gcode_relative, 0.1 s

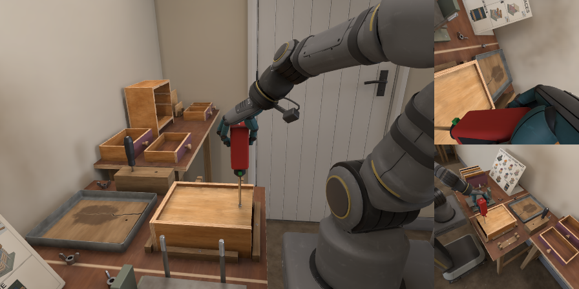R 275 -199 257, 3 -40 -91, 100 8 -1, 37, tips 13 13 104, 17 62 105, 4 63 105. Base. Camera 228 387 479, 15 -92 -36, -99 -15 -4

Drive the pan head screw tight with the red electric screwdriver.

G91 G1 X0.0 Y0.1 Z-1.0 A0.0 B0.0 C0.0 S21.7
M100 (thumb) 1.0 2.0 -1.0
M100 (index) 0.0 -1.0 0.0
